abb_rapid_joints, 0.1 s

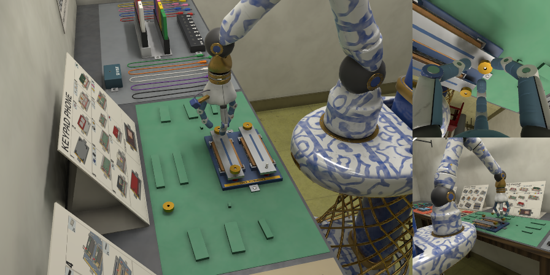R joints -7 19 -25 124 12 40 64, 410 -93 70, -1 0 -100, 1 -100 0, 39, tips 0 -27 146, 24 13 146, -23 14 146. Torso joints 503. Base. Camera 662 822 768, -18 -77 -62, -97 23 -1
MoveAbsJ [-7.2,18.8,-24.9,124.3,12.1,39.9,63.8], vmax, fine, tool0;
g_MoveTo 38.5;
Set_thumb [0.0,-27.5,146.4];
Set_index [23.5,13.2,146.4];
Set_middle [-23.4,14.3,146.3];
Set_torso [503.4];
Set_base [0.0,0.0,0.0];

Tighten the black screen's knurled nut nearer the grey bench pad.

MoveAbsJ [-4.5,21.1,-23.4,124.5,13.2,37.5,57.5], vmax, fine, tool0;
Set_thumb [0.0,-27.8,146.3];
Set_index [23.6,13.3,146.4];
Set_middle [-24.3,15.0,146.3];
Set_base [0.0,0.1,0.0];
